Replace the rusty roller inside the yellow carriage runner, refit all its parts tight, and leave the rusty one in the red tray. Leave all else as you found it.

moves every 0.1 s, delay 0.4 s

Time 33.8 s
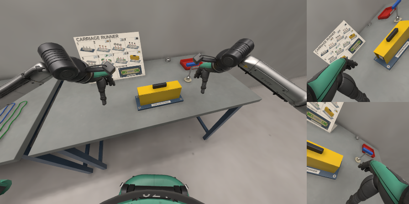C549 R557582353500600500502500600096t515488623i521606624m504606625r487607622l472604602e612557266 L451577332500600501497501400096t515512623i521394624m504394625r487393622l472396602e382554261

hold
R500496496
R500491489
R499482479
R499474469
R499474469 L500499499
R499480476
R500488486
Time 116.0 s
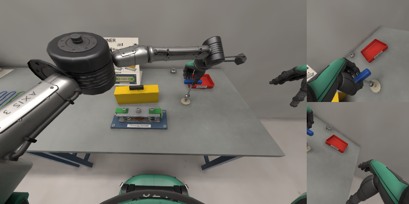C549 R622567320500600500517500599096t515488623i521606624m504606625r487607622l472604602e622562224 L551581354500600503488503401014t515468624i521438624m503440625r488440621l473441610e467527299

L499502501497499499500e499508500
L499504501498499499500e501511501
L500505500e500509500
L500506500t498477491i500512496
L500507499
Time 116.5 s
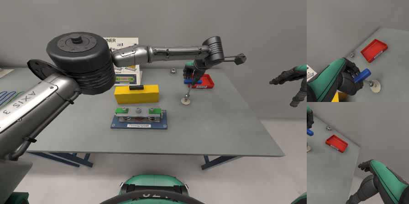C549 R622567320500600500517500599096t515488623i521606624m504606625r487607622l472604602e622562225 L551581355500600501488501401014t515468624i521438624m503440625r488440621l473441610e467528299

L500508499
L500507500e500508500
L500504500
hold
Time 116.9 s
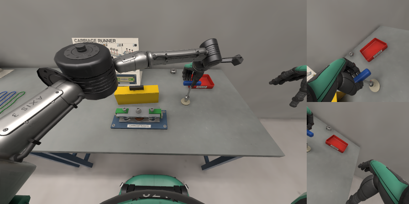C549 R622567321500600500517500599096t515488623i521606624m504606625r487607622l472604602e622563225 L551584355501600500489500401014t515468624i521439624m503440625r488440621l473441610e467532299

hold
hold
hold
L499499500
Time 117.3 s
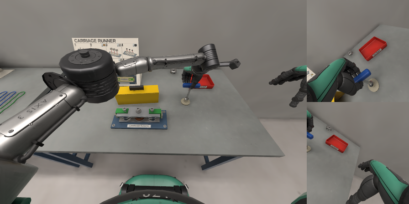C549 R622567321500600500517500599096t515488623i521606624m504606625r487607622l472604602e622563224 L551587355501600500489500401014t514468624i521439624m503440625r488440621l473441610e467534299

hold
L499499499
hold
hold
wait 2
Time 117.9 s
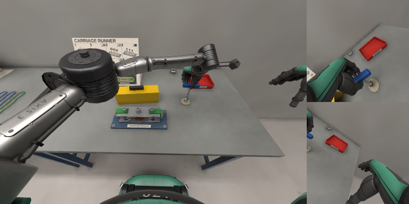C549 R622567321500600500517500599096t515488623i521606624m504606625r487607622l472604602e622563224 L551587355501600500489500401014t514468624i521439624m503440625r488440621l473441610e467534299

Ri501500500r500492501l500498501
Ri502500500m501500500r500462496l502480507
Rm502500500r502437471l505448498
Ri502500500m502500500r502445450l507437471
Rr502471450l505457452
Rr501494474l503484462
Rl500501482
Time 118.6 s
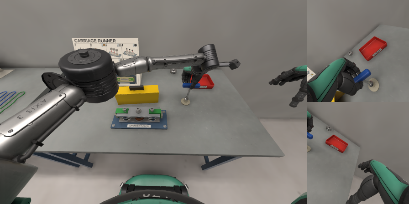C549 R622567321500600500517500599096t515488623i522605624m504606625r487583622l473593607e622563225 L551587355501600500489500401014t514468624i521439624m503440625r488440621l473441610e467534300

Rr501500498l500501495
Rl500501497 L500500500t499488497i500506498m501505498r500501500
Rr500500498 Lt501500500i500501500m500501500r500501500
Rr500500498 Lt500501500i500499500m500499500r500499500l500499500
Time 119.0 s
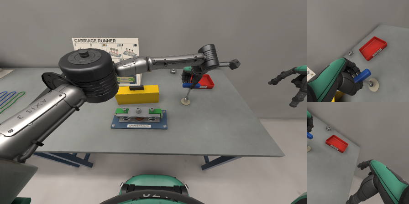C549 R622567321500600500517500599096t515488623i524605624m506606625r490540570l479538564e622563224 L551587355501600500489500401014t514468624i521439624m503440625r488440621l473441610e467534300

Lt500501500i500498500m500498500r500498500l500498500
Lt499501500i500497500m500497500r500497500l500497500
Lt499502500i500497500m500497500r500496500l500496500
Lt500505500i500494501m500493500r500494500l500492500
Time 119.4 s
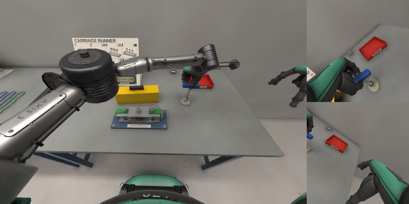C549 R622567321500600500517500599096t515488623i524605624m506606625r490540568l479539560e622563224 L551587355501600500489500401017t515470624i521438624m504439626r488440621l473441610e467534299

Li500494501r500494501l500491500
Lt501503500l500492500
Li500499500
L500494500i500501500r500499500
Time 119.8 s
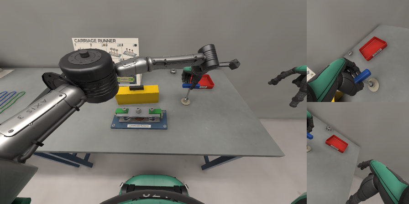C549 R622567321500600500517500599096t515488623i524605624m506606625r490540567l479539560e622563225 L551587355501600500489500401021t514472624i521435624m504436626r488437621l473438610e467534300

L500485500
L493479498
L481479496
L467484494499499500500
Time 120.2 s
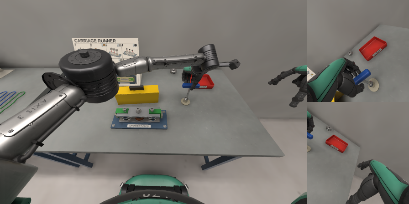C549 R622567321500600500517500599096t515488623i524605624m506606625r490540567l479539560e622563225 L551587355501600500489500401031t515476624i521430625m504430626r488431622l473428610e467534300

L454490492499498500500
L446495490499497500500e446494505
L444497489499497501500e444494500
L444497489499497501500e446496496
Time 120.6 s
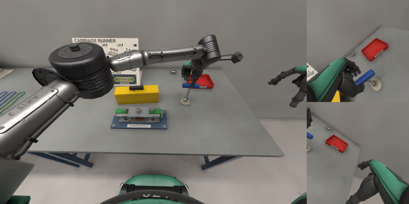C549 R622567321500600500517500599096t515488623i524605624m506606625r490540567l479539560e622563225 L546579354501600501489501401030t515476624i521431625m504430626r488431622l473428610e458530302

L445495489e448499492
L444496489499498501500e449500488
L444496489499497501500e448498483
L444497489499497500500e450498479
